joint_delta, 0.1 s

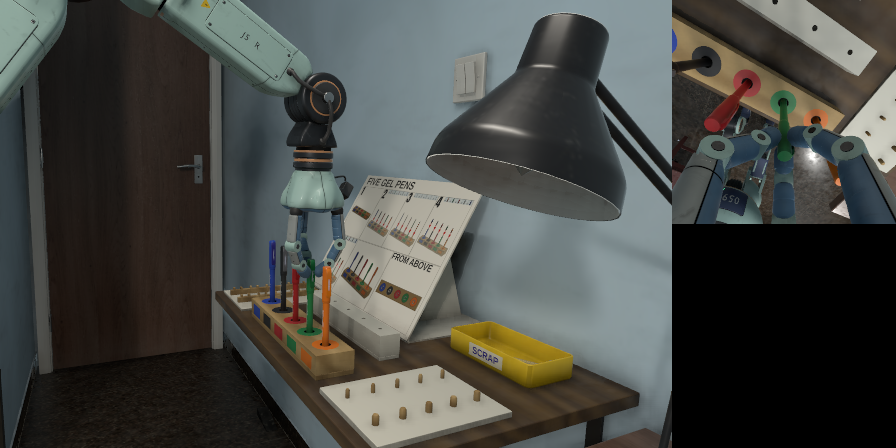R joints 9 15 96 2 58 92, 467 -71 140, 0 1 -100, -21 -98 -1, 8, tips 0 -12 146, 11 6 146, -10 6 146. Torso joints 155. Base. Camera 31 -698 309, 60 79 -13, 79 -61 2

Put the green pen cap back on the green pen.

R500501503500497500506t500496500i504502500m497502500
